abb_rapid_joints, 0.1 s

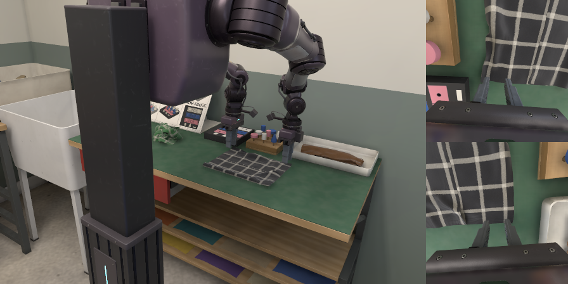R joints 72 3 -113 34 -64 10 34, 578 -115 860, -5 0 -100, 100 5 -5, 29. L joints 75 7 -118 42 -60 12 44, 570 130 859, -5 0 -100, -100 -4 5, 29. Torso joints 876. Base. Camera -546 -568 1404, 76 53 -38, 58 -81 2
T_ROB_R: MoveAbsJ [72.2,2.9,-113.2,33.8,-63.6,10.4,33.8], vmax, fine, tool0;
T_ROB_R: g_MoveTo 28.8;
T_ROB_L: MoveAbsJ [74.8,7.2,-118.2,42.4,-60.3,12.4,44.3], vmax, fine, tool0;
T_ROB_L: g_MoveTo 29.3;
Set_torso [875.9];
Set_base [0.0,0.0,0.0];

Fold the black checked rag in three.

T_ROB_R: MoveAbsJ [72.4,3.5,-112.8,35.1,-61.5,8.0,34.6], vmax, fine, tool0;
T_ROB_L: MoveAbsJ [75.1,8.0,-117.8,43.4,-58.3,10.0,44.6], vmax, fine, tool0;
Set_base [0.0,-0.1,0.0];
